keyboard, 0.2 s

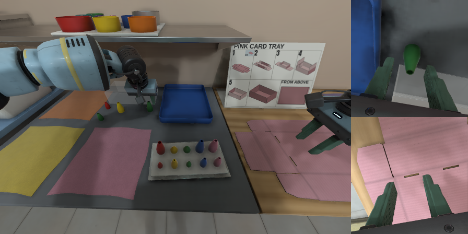R 375 281 185, -1 100 1, 2 -1 100, 38. L -127 321 433, 2 94 34, -100 1 4, 43. Base. Head 2 44. Camera 392, 0 70 72, 100 0 0

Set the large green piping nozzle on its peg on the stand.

L> a6 f2 w5 q2
